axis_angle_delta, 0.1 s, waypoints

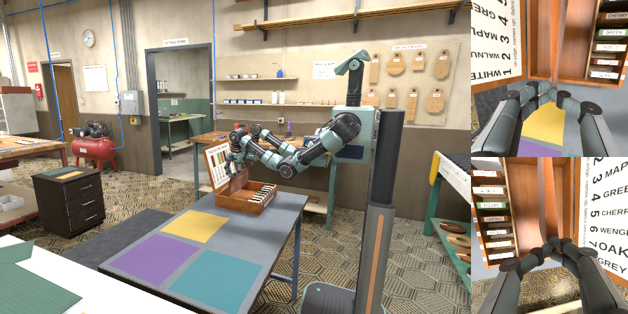R 634 -112 1009, 21 13 -97, 98 -1 21, 0, tips 0 -5 144, 12 7 147, -12 8 145. L 642 103 1010, 21 -11 -97, -98 1 -21, 0, tips 0 7 143, 12 -5 145, -12 -5 145. Base. Camera 36 1361 1458, 41 -88 -24, -91 -42 0

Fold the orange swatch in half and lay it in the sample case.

right position: -0.1 0.2 0.1; rotation: -0.43 0.90 -0.03 0.5; thumb: 0.0 0.9 -0.4; index: 0.0 -1.2 -0.5; middle: 0.0 -0.5 -0.2
left position: -0.1 0.3 0.1; rotation: -0.98 0.17 -0.08 0.2; thumb: 0.0 -0.7 -0.3; index: 0.0 0.5 -0.2; middle: 0.0 0.7 -0.3
base: 1.3 -2.8 0.0
